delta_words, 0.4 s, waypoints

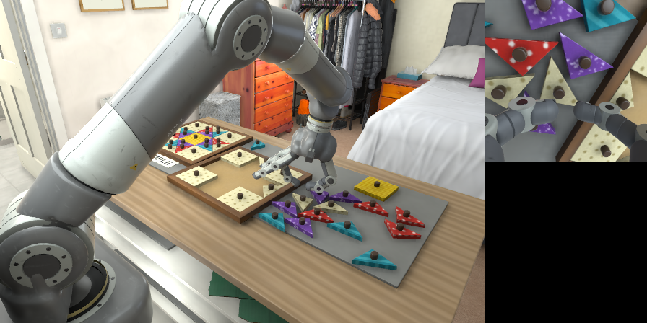R 159 470 798, -15 99 5, -93 -16 34, 16, tips 0 -21 157, 30 123 158, 0 18 160, -30 121 160. Base. Camera 533, 0 44 90, 100 1 0

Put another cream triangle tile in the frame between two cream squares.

R right 4 down 4 near 2 tipaway 0 open 1t500500500i500501500m500500500r500503498 B500500500
